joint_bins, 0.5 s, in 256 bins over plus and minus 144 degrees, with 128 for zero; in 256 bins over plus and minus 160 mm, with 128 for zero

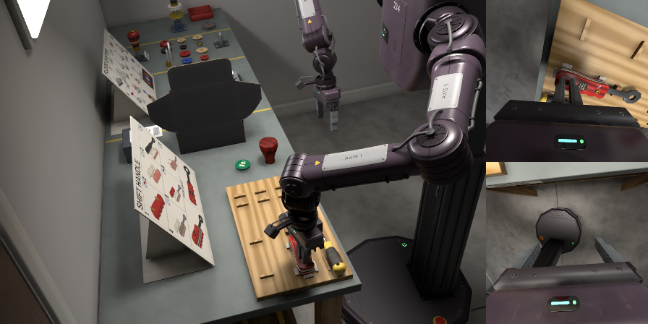R joints -66 147 7 133 -10 -18 146, 254 -207 933, 0 17 -98, 17 -97 -17, 110. L joints 63 64 -89 93 -67 -13 136, 434 350 917, 0 0 -100, 34 -94 0, 8. Torso joints 881. Base. Camera 553 1126 1851, 0 -79 -62, -99 8 -10

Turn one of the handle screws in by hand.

128 128 128 128 128 128 128 255 131 128 124 128 129 129 75 0 128 128 128 128
